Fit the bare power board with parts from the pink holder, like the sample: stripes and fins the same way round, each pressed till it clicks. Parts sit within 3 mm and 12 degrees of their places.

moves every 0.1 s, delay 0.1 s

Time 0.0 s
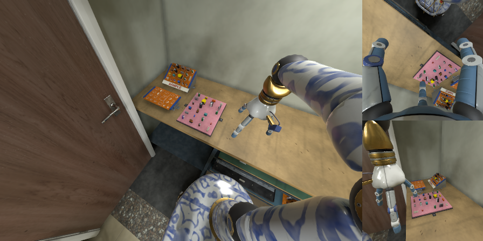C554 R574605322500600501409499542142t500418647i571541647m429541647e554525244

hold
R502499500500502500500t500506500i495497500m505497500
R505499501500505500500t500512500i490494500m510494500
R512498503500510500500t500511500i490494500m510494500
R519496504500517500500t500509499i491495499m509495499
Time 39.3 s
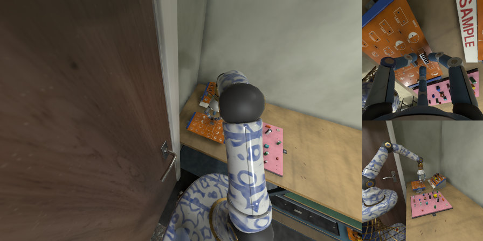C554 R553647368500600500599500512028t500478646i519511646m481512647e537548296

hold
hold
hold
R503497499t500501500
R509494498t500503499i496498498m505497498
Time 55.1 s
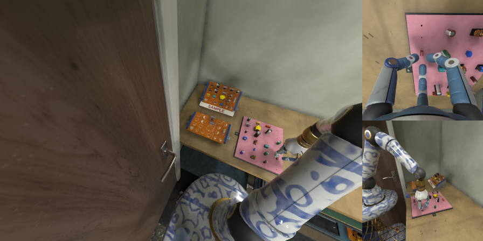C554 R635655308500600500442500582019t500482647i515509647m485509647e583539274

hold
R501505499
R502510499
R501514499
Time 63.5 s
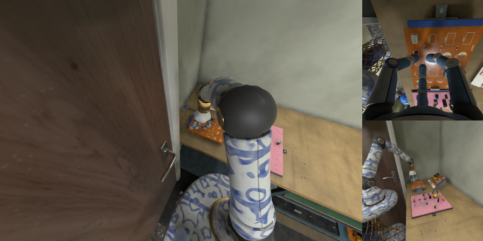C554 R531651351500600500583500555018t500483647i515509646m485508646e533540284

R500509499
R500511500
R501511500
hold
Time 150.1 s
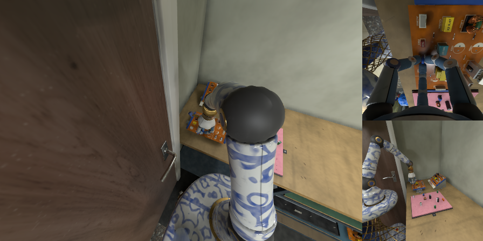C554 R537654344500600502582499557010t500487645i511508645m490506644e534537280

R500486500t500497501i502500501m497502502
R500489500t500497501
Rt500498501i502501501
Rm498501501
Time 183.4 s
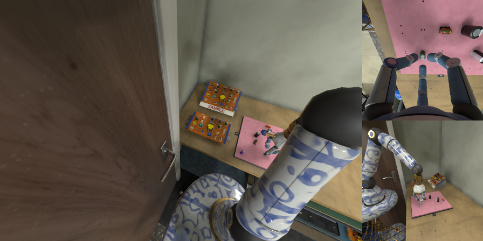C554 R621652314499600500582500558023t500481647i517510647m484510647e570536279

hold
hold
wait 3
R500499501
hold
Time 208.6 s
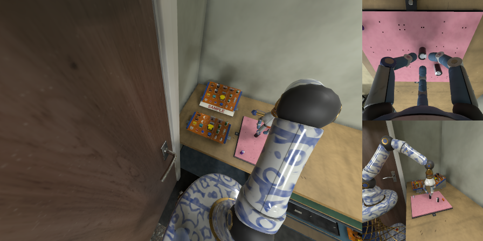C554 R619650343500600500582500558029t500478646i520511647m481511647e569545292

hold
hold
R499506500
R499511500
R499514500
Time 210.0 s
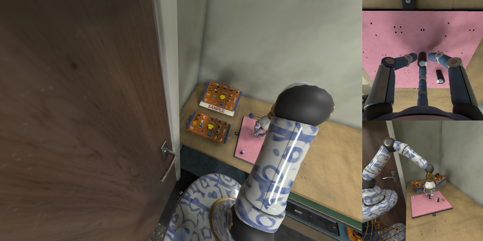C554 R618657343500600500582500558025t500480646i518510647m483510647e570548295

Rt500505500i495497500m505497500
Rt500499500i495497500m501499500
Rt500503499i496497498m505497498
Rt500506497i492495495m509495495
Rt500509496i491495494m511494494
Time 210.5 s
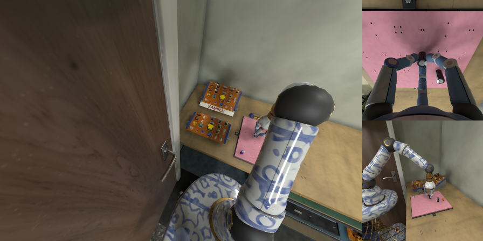C554 R618657343500600500582500558019t500482647i514508648m485508648e570548295

R500497500
R500492500
R499482501500499500500
R497470501500496500500
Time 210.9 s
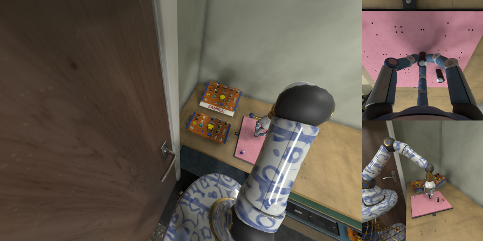C554 R618654343500600500582500558017t500483646i514508646m486508647e570546293

R487462505500489500500
R473459510500481500500
R458464516500474500500
R448473519500469500500e479489490
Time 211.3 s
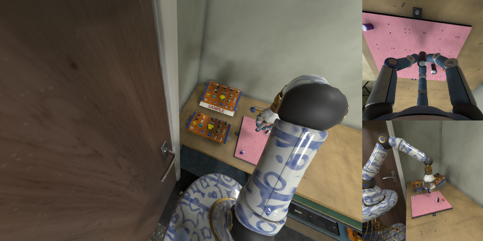C554 R610639346500600501568499573017t500483646i514508646m486508647e564540286

R443484522499465501500e480494496
R441492523499464501500
R440497524500463501500
R440499523500462500500
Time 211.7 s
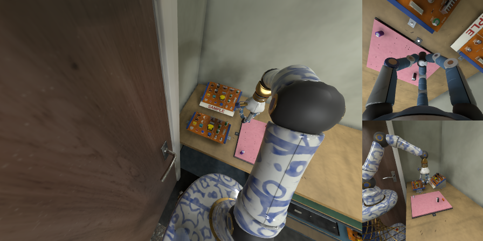C554 R586633355500600500525500597017t500483646i514508646m486508647e556538285

R439501523500463500500
R439503524500464501500
R441508523500467501500
R443515522500470501500
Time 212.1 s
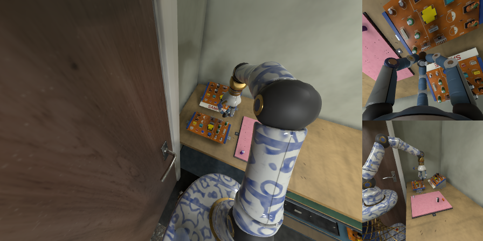C554 R563633363501600500478500597017t500483646i514508646m486508647e552540288

R452522518501476501500
R469528512501484501500
R484527507501491501500
R495519505
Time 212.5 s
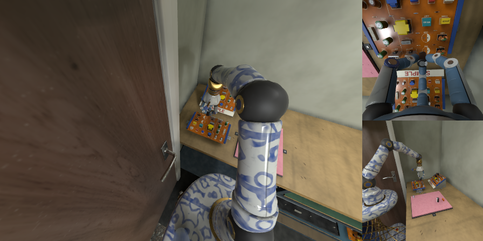C554 R544642371500600500445500584017t500483646i514508646m486508647e547546296

R500509503
R502504502500500500500
hold
hold
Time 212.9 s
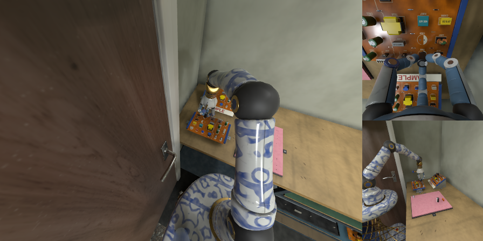C554 R542648372500600500442500582017t500483646i514508646m486508647e546549299

hold
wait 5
R501501500500501500500
R501502501500502500500m509493495
R502503501
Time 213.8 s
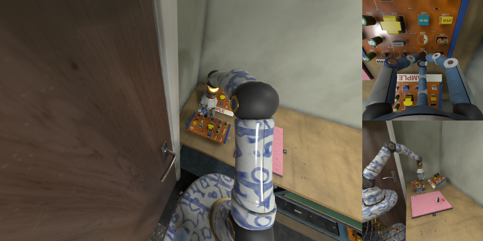C554 R543648372500600500443500582017t500483646i514508646m486508647e546549299

R501504501
R501504501
R500502500
hold
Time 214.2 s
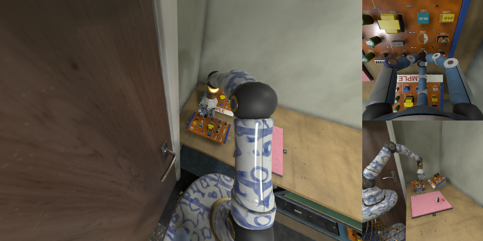C554 R543649373500600500444500583017t500483646i514508646m486508647e546550300

R500502500
R500502500
hold
hold
R500500500500499500500
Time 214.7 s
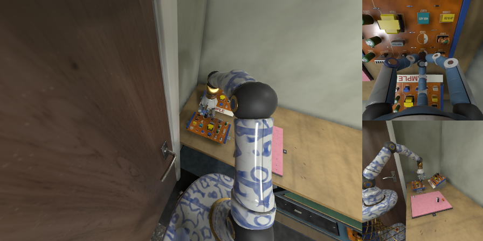C554 R543649373500600500444500583017t500483646i514508646m486508647e546550300

R499498500500498500500
R499498500
hold
R500501500
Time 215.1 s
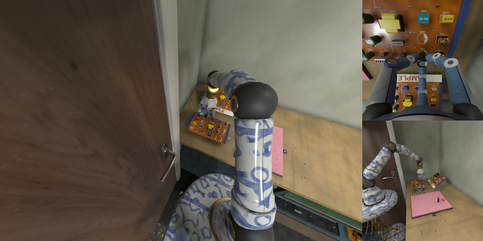C554 R543649373500600500442500582017t500483646i514508646m486508647e546550299

R500503500
R500503500
hold
R500501500
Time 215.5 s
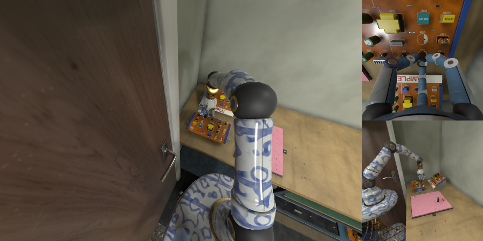C554 R543650373500600500442500582017t500483646i514508646m486508647e546550300

hold
hold
R500501500t500511495i488493494m514492492
R500503500t500522488i475485483m527485481
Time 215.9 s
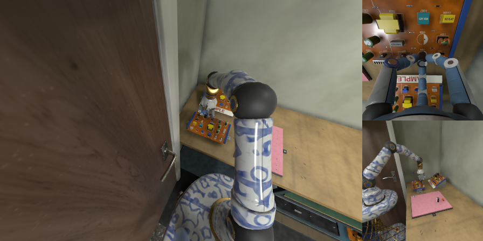C554 R543650373500600500442500582017t500483646i514508646m486508647e546550300

R500506500t500532478i463479467m538478464
R500508500t500534476i461478463m539477461
R500509500t500533476
R500510500
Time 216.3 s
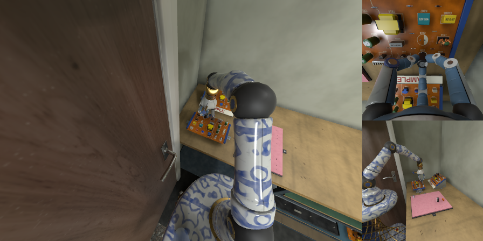C554 R543651373500600500442500582014t500485645i513507645m487508645e546551301

R500510501t500532477i461478462
R500510501
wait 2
R500506501t500518491i477487485m523487485
R500502501t500500501i499500500m501500500
R500501501t500499500i501500500m499500500
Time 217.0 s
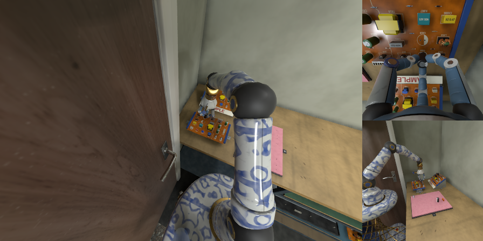C554 R543651373500600500442500582015t500484645i513508645m487508645e546551300

Rt500499499i501501500m499500500
R500502500t500499499m499501500
Rt500499500i501501500m499501500
R500500500t500499500
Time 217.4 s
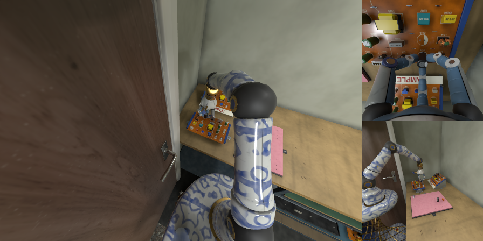C554 R543651373500600500442500582021t500481645i516509646m484509646e546550300

R500495500i501501499
R501487500
R504475499500499500500
R509468497500498500500e501489488
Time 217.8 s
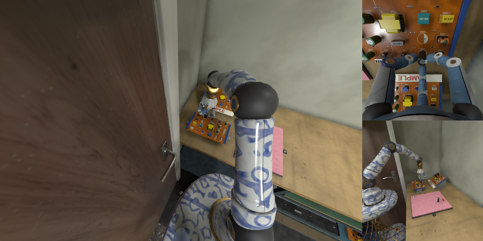C554 R543646373500600500442500581022t500481645i516510645m484509646e547549298

R524470493500497500500i502501501m498501500
R540477489500495500500t500498501m497502500
R556487485500493500500i502501501
R562496483499491500500t500497501i502501501m498501501
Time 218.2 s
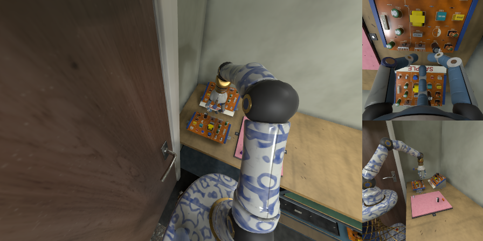C554 R558636369500600501436499577026t500479646i518511646m482511646e553543292

R564500482499490500500
R564500482500490500500
R564500482500489500500
R565500482500489500500
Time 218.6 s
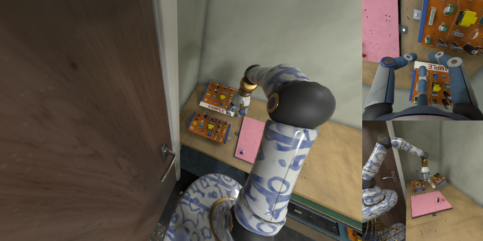C554 R586636362499600500426499567029t500478646i519511647m481511647e564542289

R565500483500489500500
R565500482500489499500
R564500482500489499500
R564501483500490500500
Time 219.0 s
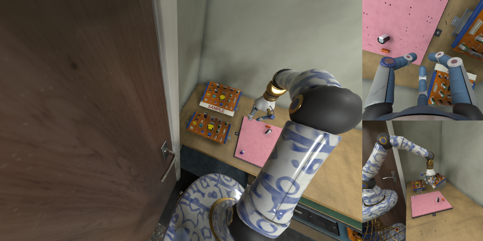C554 R613636354500600500416499554029t500478646i519511647m481511647e576544287

R560507484500492500500
R553515485500493499500
R537525490500494499500
R522531494500495500500
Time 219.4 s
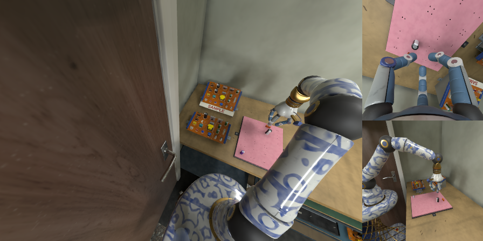C554 R635642349499600500410499544029t500478646i519511647m481511647e588550288

R509527498
R503517499500499499500e501505506
R500508500
hold
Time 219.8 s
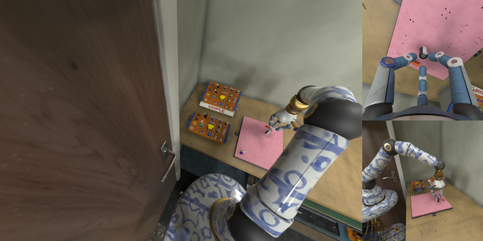C554 R638650348500600500409500542029t500478646i519511647m481511647e590554290

hold
hold
hold
R499505499
R499511498500501500500
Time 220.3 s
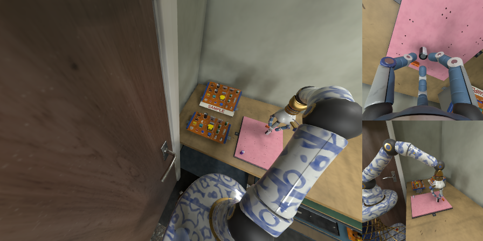C554 R638650348500600500409500542029t500478646i519511647m481511647e590553290

R499514499
R500514500
R500510500
R500506499
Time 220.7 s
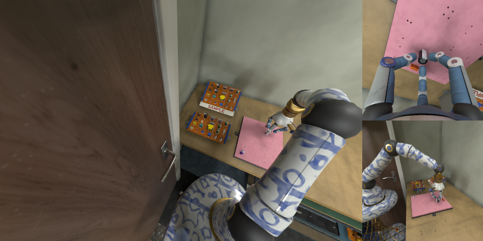C554 R637656348500600500410500543029t500478646i519511647m481511647e591555292

hold
hold
hold
Rt500504500i496497500m505497500
hold
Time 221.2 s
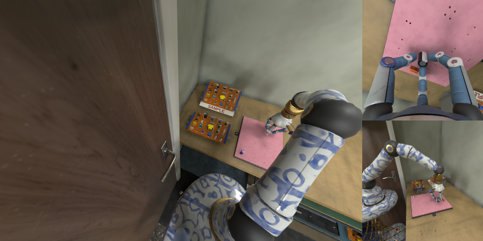C554 R637657347500600500410500543027t500478646i519511647m482511647e591556292

Rt500504500i496497500m505497500
Rt500504500i495498500m505497500
R500500500t500504500i498499500m501499500
Rt500501499i497499498m503498498
Rt500504498i493496496m507496496
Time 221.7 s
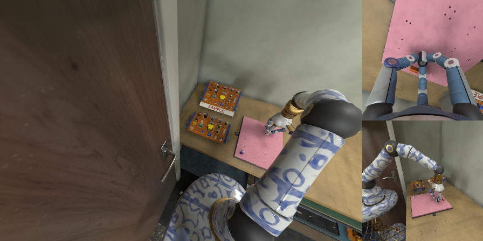C554 R637657347500600500410500543019t500483647i516509647m485509648e591556292

Rt500507496i489494494m512493493
R500497500i490494495m511494495
R500492500
R498482501500501500500m510495495
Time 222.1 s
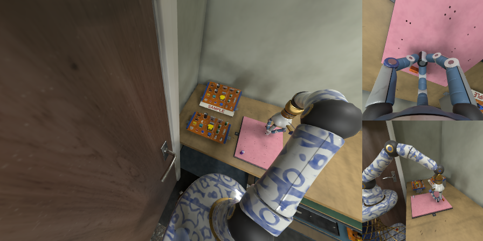C554 R637657347500600500410500543017t500483646i515508646m486508646e591555291

R493471501500504500500
R480465503500510500500
R463467505500516500500
R448475509500522500500
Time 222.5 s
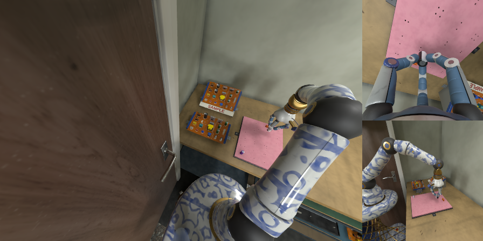C554 R632644348500600500414500552017t500483646i515508646m487508647e584548288

R440483510499526500500
R437491511499529500500
R435496511500531500500
R435499510500532501500
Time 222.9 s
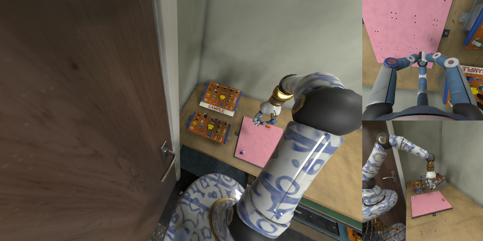C554 R610638352500600500436500577017t500483646i515508646m487508647e573542287

R435499510500533501500
R435500511500533500500e466497502
R436500511500532500500
R435500511500532500500
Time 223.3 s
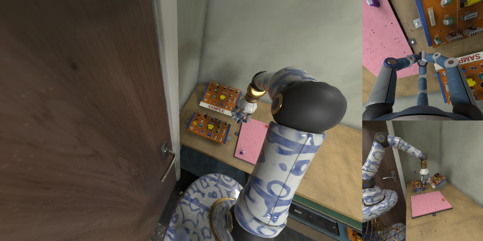C554 R579638357501600501483500599017t500483646i515508646m487508647e555539286

R436501511500531501500
R436504511500528501500
R438508511500525500500
R447512509500521500500
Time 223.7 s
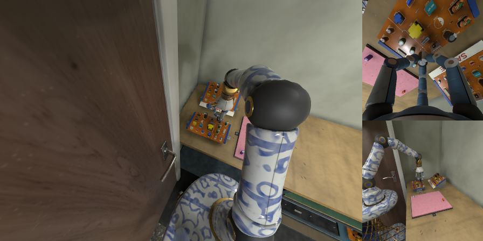C554 R552639361500600500525500597017t500483646i515508646m487508647e543541288

R461517507500514501500
R478518504500508501500
R492515502
R501509501
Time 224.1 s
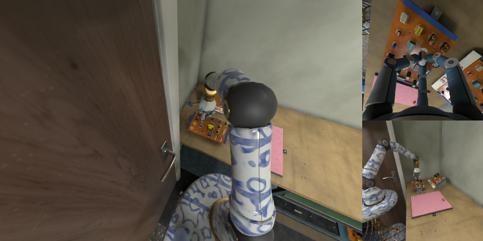C554 R537646364500600500542500591017t500483646i515508646m487508647e538544292

R503504500
R502502500
hold
hold
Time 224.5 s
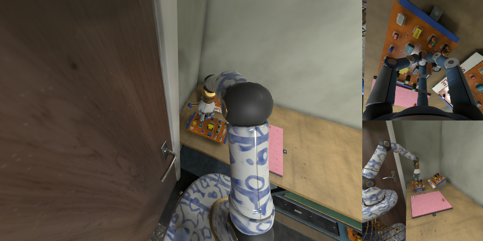C554 R538648364500600500542500591017t500483646i515508646m487508647e538545292

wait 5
R501500500
R502500501500501500500
hold
R501500500
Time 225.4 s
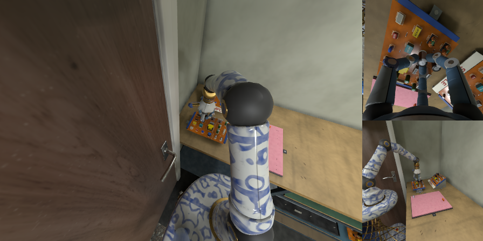C554 R538648364500600500543500590017t500483646i515508646m487508647e538545293

R501502500
R502503500
R501503500
R500502500
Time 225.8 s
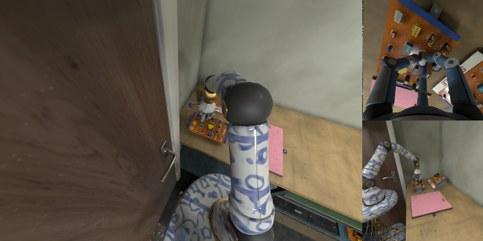C554 R539649364500600500543500590017t500483646i515508646m487508647e538545293

R500501500
hold
hold
hold
R500501500t500515492i480490488m519488487
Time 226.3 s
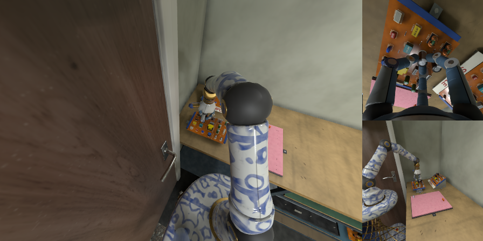C554 R539649364500600500543500590017t500483646i515508646m487508647e538545293

R500503500t500526484i467482474m532481473
R500505500t500533476i460478462m539477461
R500508499
R500509499t500532477
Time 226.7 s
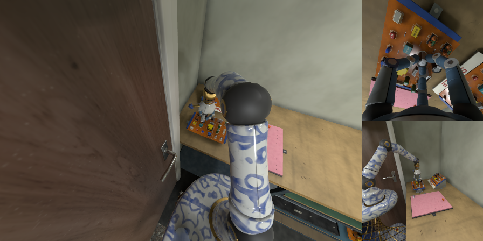C554 R539650364500600500543500590014t500485645i513507645m487507645e538546294

R500509500t500532478
R500510500
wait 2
R501505501t500517491i477487485m523487485
R501501500t500501500i499500500m501500500
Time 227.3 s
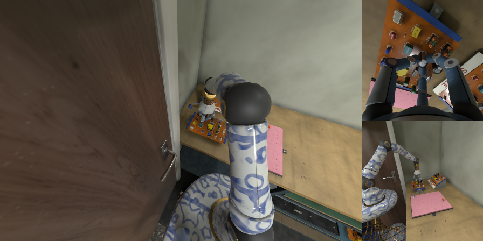C554 R539650365500600501543500590014t500485645i513508645m487507645e538546294

R501501500t500499500i500501500m499500500
R500501500t500499500i501501500m499501500
Rt500499499m499501499
Rt500499499i501501499
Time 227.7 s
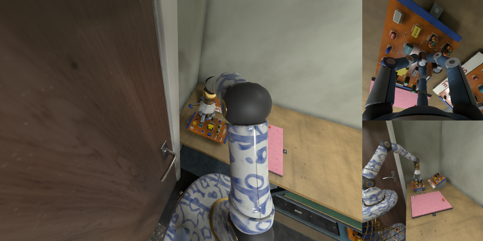C554 R539650364500600500543500590020t500481645i516509646m485508646e538546294

Rt500499499m499501499
R500499500m499501500
R500493500
R500486500
R501485500
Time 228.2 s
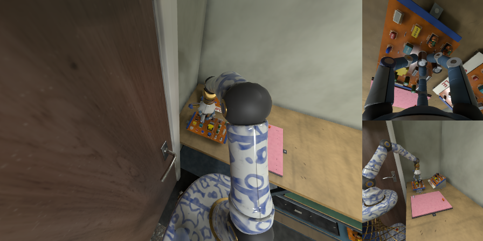C554 R539649364500600500543500590022t500480644i516509645m484509645e538545293

R501488500t500499501i502501501m498501501
Rm497502501
R500498500t500498502i503502502
Rt500498501i502501501m498501501
